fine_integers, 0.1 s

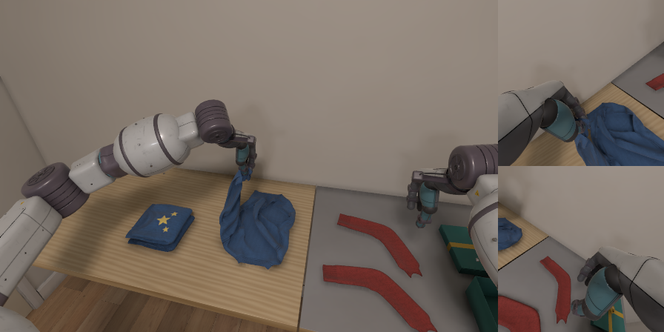R 895 -451 223, -1 1 -100, 98 19 0, 44, tips 21 26 153, 30 90 154, 6 90 154. L 898 41 232, 3 -1 -100, -100 -4 -3, 0, tips 20 -54 151, 32 -67 154, 6 -67 154. Camera 226 -301 752, 75 37 -56, 42 -91 -4
89546,-45144,22317,-19944,-24148,-27,4354,2146,2614,15308,3026,8988,15428,569,9027,15433,89754,4055,23230,-22557,21699,-391,0,2006,-5442,15076,3182,-6708,15420,641,-6705,15374

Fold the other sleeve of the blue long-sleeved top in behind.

89528,-45141,22341,-19945,-24151,-30,4381,2178,2649,15311,3023,8996,15425,573,9007,15428,91079,2149,23085,-23664,20159,-497,0,2591,-8438,13576,2926,-4418,14321,683,-5633,14816
